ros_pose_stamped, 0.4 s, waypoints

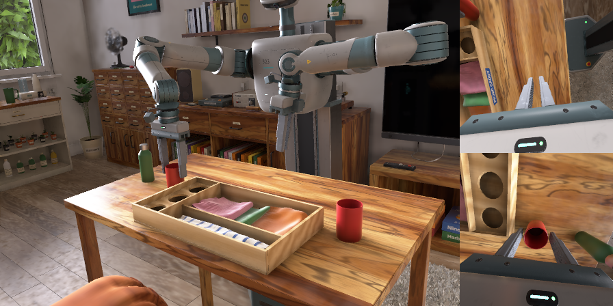R 652 -106 66, 0 0 -100, -1 -100 0, 71. L 439 170 132, 0 -17 -99, -100 0 0, 16. Base. Camera 1425 802 460, -73 -63 -28, -64 77 -6
right_pose: {position: {x: 0.6524, y: -0.1061, z: 0.0658}, orientation: {x: 1.000, y: -0.003, z: 0.001, w: 0.001}}
right_gripper: {position: 0.0714}
left_pose: {position: {x: 0.4392, y: 0.1702, z: 0.1321}, orientation: {x: 0.705, y: -0.704, z: 0.060, w: 0.059}}
left_gripper: {position: 0.0161}
base: {forward: 0.0000, left: 0.0000, turn_left: 0.000}

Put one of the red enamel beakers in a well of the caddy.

right_pose: {position: {x: 0.6523, y: -0.1059, z: 0.0657}, orientation: {x: 1.000, y: 0.000, z: 0.002, w: -0.003}}
right_gripper: {position: 0.0660}
left_pose: {position: {x: 0.4390, y: 0.1706, z: 0.1320}, orientation: {x: 0.705, y: -0.704, z: 0.061, w: 0.059}}
base: {forward: 0.0000, left: 0.0003, turn_left: 0.000}
